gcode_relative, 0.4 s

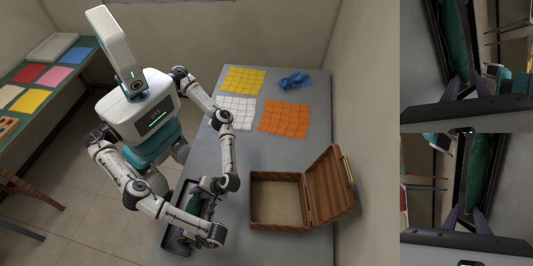R 473 -266 35, -60 -27 -75, 69 30 -66, 40. L 396 -89 35, -60 -26 -75, -69 -29 66, 40. Base. Camera 825 -322 1052, -50 39 -77, 74 65 -15

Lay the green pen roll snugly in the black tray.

T1 G91 G1 X5.8 Y2.5 Z8.7 A0.7 B-1.3 C0.1 S40.0
T2 G91 G1 X5.5 Y2.3 Z8.7 A0.8 B-1.3 C0.0 S40.0
